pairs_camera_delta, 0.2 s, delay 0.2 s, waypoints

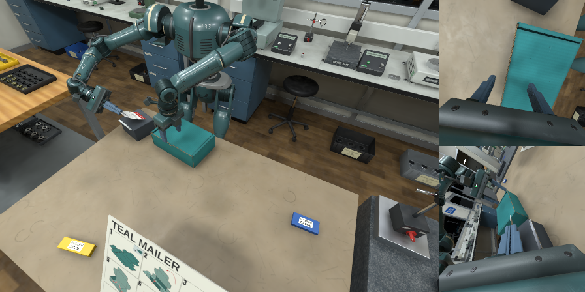R -435 -150 898, 86 51 3, -51 85 15, 0. L -192 -49 838, -9 63 77, 58 -60 56, 68. Base. Camera 719, 3 -68 -74

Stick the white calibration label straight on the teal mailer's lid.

R: position x=+6 y=-46 z=-46 rotation rx=-0.1 ry=-0.3 rz=-0.3 grip=-1 | L: position x=+0 y=+0 z=+0 | base forward=+0 left=+0 turn_left=+0.0
